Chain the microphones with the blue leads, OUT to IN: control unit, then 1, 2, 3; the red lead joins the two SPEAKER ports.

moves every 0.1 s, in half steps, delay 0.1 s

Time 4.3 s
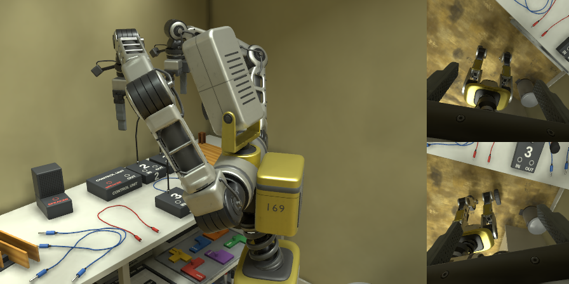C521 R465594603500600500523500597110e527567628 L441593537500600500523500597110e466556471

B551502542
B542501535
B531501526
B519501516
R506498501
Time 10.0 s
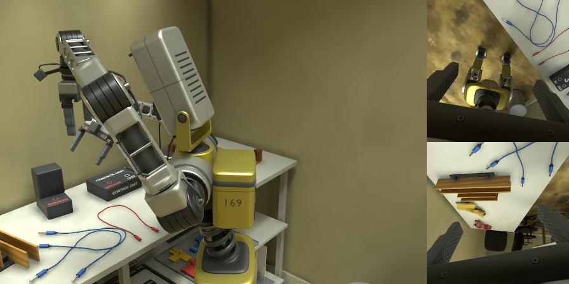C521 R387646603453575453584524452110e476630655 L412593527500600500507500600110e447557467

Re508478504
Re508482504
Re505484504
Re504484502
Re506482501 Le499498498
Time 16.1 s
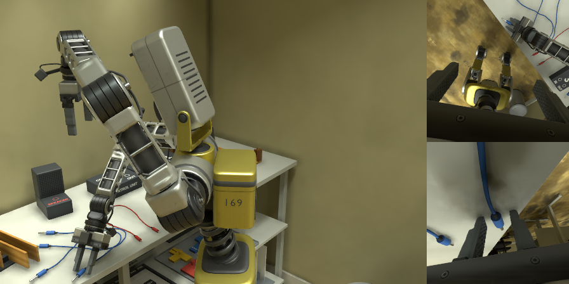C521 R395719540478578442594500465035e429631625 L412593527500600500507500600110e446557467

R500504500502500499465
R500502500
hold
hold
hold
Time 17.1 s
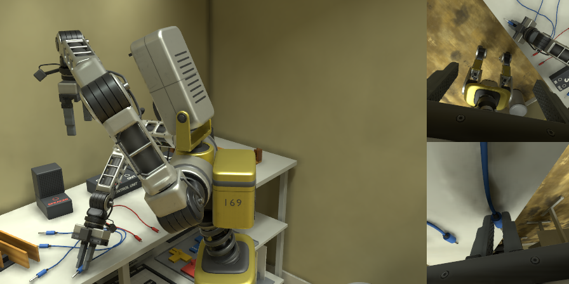C521 R395716544478581445593500464013e430630627 L412593527500600500507500600110e446557467

R493440575514514492500e541460549
R494436584517516490500
R497440591519518489500
R498446596519522489500
R501456600521524487500
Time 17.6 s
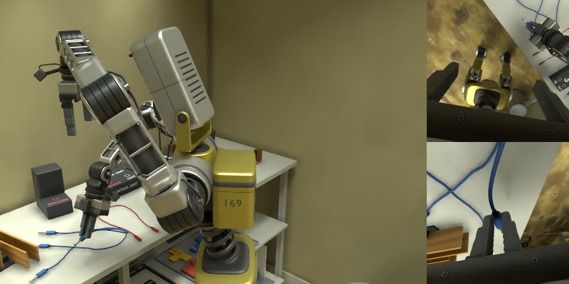C521 R393699566478589461587500450014e441619639 L412593527500600500507500600110e446557467

R505464602522526486500
R510474602521528485500
R511484601518530484500
R512490605519526481500
R513494609522522479500
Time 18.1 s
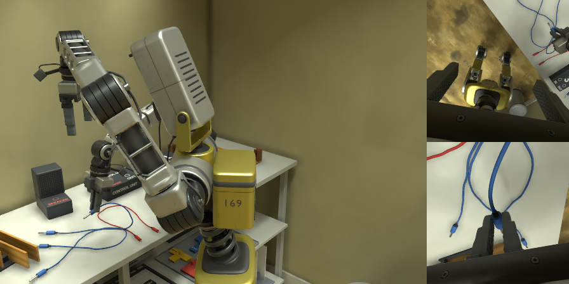C521 R396691596485598485569500428014e456613648 L412593527500600500507500600110e446557467

R511494611524516475500
R508492613524510472500
R506492614524506472500
R507492611524502472500e486508495
R504492608524498472500
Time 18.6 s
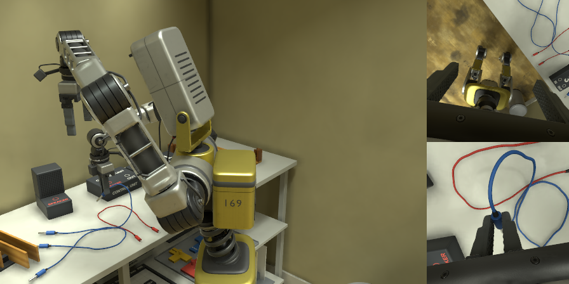C521 R398689624507600505562500422014e458613649 L412593527500600500507500600110e446557467

R503492606525496470500
R501492603526494471500
R500492602526490474500
R499492600526490474500
R500492599526490474500
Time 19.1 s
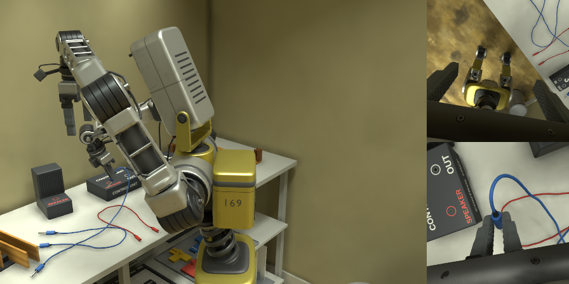C521 R399687653531591528566500425014e451614646 L412593527500600500507500600110e446557467

R499492597526488474500
R500496599527486476500
R502500598525484477500e471536481
R504504594525484480500e479540485
R508512583524484482500e488538487
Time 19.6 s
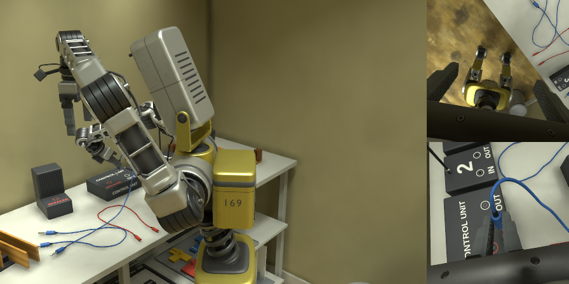C521 R400686679547572551574499433014e441619639 L412593527500600500507500600110e446557467

R511520569519482486500e498536497
R513526545511484492500
R513524525505488496500
R507514510502492499500
hold
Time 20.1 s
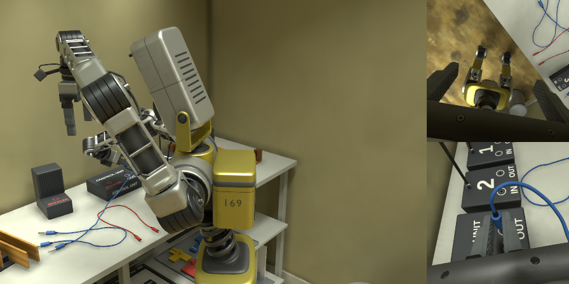C521 R403691693545561565582500443014e441627639 L412593527500600500507500600110e446557467

hold
hold
hold
hold
R501502502511500495500
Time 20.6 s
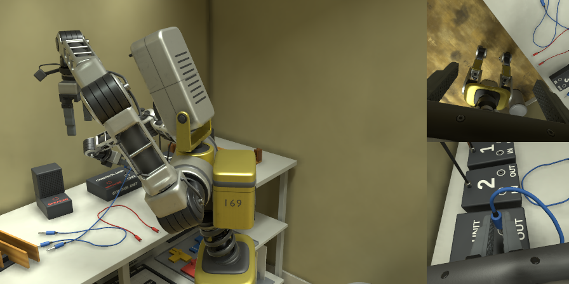C521 R403691693545561565583500444014e442627639 L412593527500600500507500600110e446557467

R504504502521500487500e488526484
R503506500515500489500
R501508502505500496500
R500508500
R500510500
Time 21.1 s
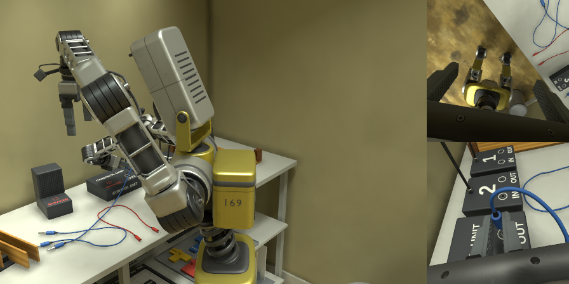C521 R404693693548551571583500444014e439631637 L412593527500600500507500600110e446557467

R500510500
R500512500
hold
hold
hold
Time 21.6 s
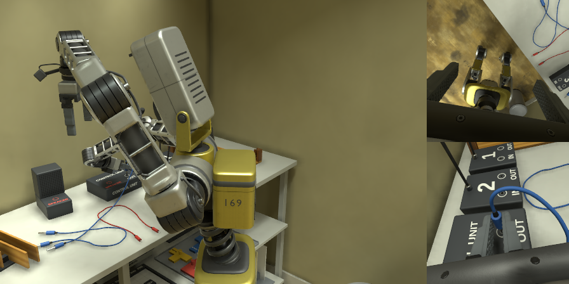C521 R404695693548552571583500444014e439633636 L412593527500600500507500600110e446557467

R500512500
R500526500
R500532500
R500538500
R500540500
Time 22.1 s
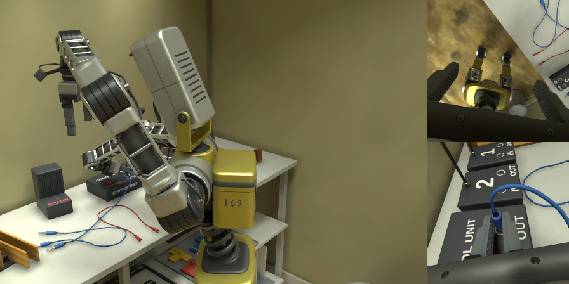C521 R404698693549550571582501443013e437636634 L412593527500600500507500600110e446557467

R500548500
R500538500494498502500
R500530500491498504500
hold
R500530500494498502500
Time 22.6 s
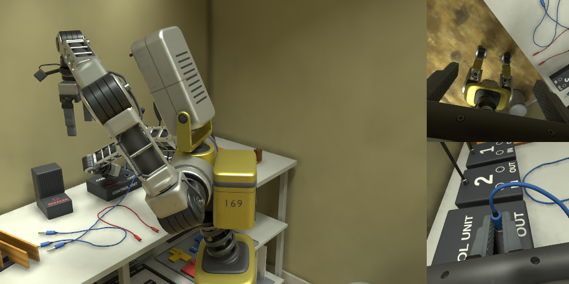C521 R404701693549550572583501444013e436640631 L413593527500600500507500600110e446557467

hold
hold
R500520500
R500510500494500502500
R500504500
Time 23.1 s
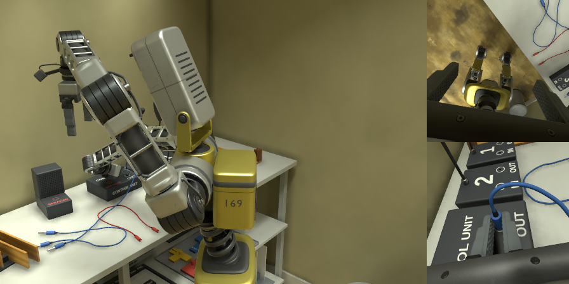C521 R404701693548549572583501444013e436639632 L412593527500600500507500600110e446557467

R500500500
hold
hold
R500500500498500501522
hold
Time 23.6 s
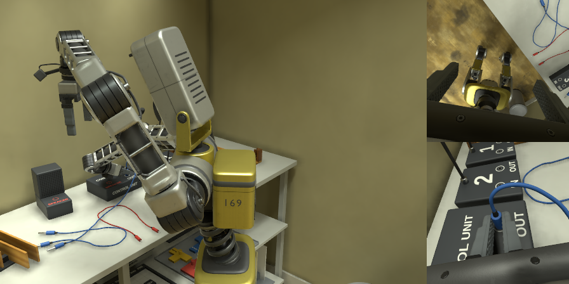C521 R404701693548551571583500444028e437638633 L412593527500600500507500600110e446557467

hold
hold
R499498498
R493492490
R487482479
R484462465
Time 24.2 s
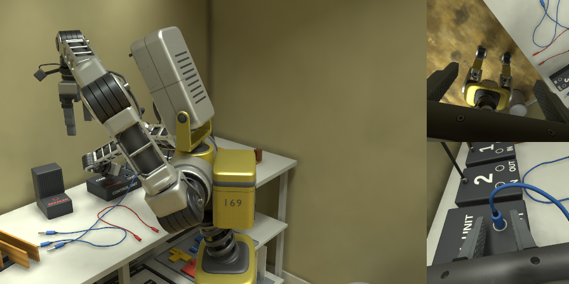C521 R403700692548551571583500444035e437637633 L412593527500600500507500600110e446557467

R485442456
R498424457
R516410464498500501500
R531404475
R541404485497502500500
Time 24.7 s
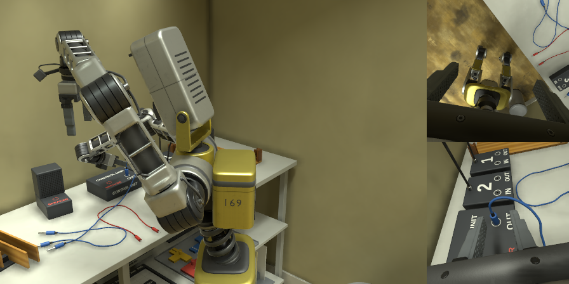C521 R402683682547552571583501444035e441624639 L412593527500600500507500600110e446557467

R546408481494500502500
R544414473488496507500
R534434455479494513500e566468529
R519456441473492514500e553470518
R506474434470490517500e538480512
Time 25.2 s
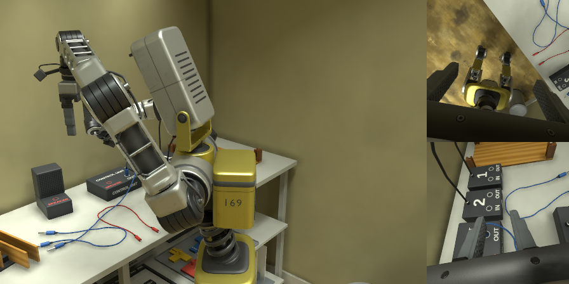C521 R413660674541562567585501447035e459612650 L412593527500600500507500600110e446557467

R499488431470488517500e531490509
R494496430469488515500
R491502430468488514500
R487506431466488515500
R487508431466488515500
